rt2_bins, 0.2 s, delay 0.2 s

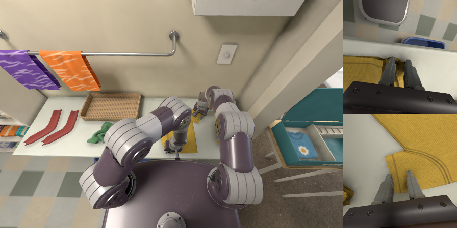R 544 -202 15, -1 0 -100, 51 86 -1, 31. L 282 13 26, 1 24 -97, 1 97 24, 22. Base. Head 0 57. Camera 12 -1 882, 54 0 -84, 0 -100 0

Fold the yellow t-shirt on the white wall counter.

0 128 128 128 128 128 128 170 128 121 128 118 127 128 194 128 128 128 128 128
